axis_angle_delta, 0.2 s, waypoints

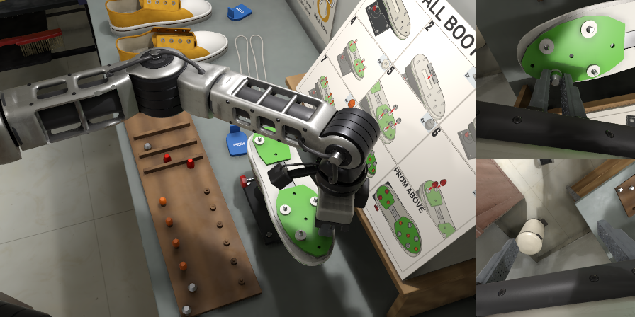R 321 -98 355, 0 0 -100, 0 100 0, 110. L 580 244 180, 0 0 -100, 9 100 0, 16. Base. Camera 474 -176 873, -5 61 -79, 100 9 0

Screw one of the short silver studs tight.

right position: 0.0 0.0 0.0
left position: 0.0 0.0 0.0; rotation: 0.00 0.00 -1.00 8.5; gripper: 3.1
base: 0.0 0.0 0.0
